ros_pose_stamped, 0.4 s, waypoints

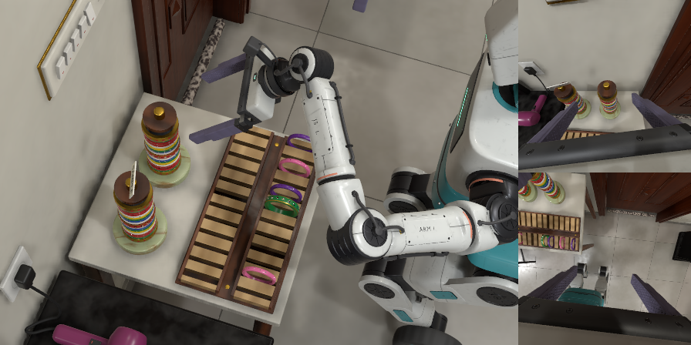R 408 -109 397, 0 0 -100, 0 -100 0, 128. L 626 220 289, 70 15 -69, 21 -98 0, 128. Base. Camera 337 941 1531, 10 -45 -89, -94 -33 6
right_pose: {position: {x: 0.4081, y: -0.1086, z: 0.3973}, orientation: {x: -1.000, y: 0.000, z: 0.000, w: 0.000}}
right_gripper: {position: 0.1280}
left_pose: {position: {x: 0.6262, y: 0.2202, z: 0.2893}, orientation: {x: -0.915, y: -0.096, z: -0.389, w: 0.042}}
left_gripper: {position: 0.1280}
base: {forward: 0.0000, left: 0.0000, turn_left: 0.000}

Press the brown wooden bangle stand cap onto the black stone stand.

finished: true
